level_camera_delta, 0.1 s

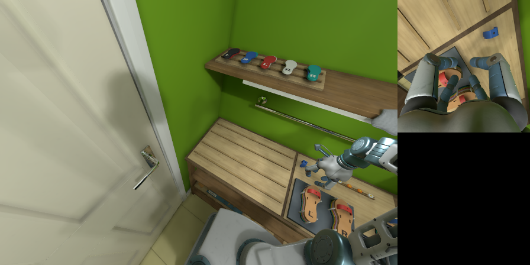R 569 626 246, 4 100 6, 95 -2 -31, 43, tips 0 -31 158, 31 0 157, 0 31 158, -31 0 157. Base. Camera 1496, 0 77 64, 100 0 0

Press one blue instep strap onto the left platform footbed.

R514510540504482495500t500501500i500500500m500500500 B500500500
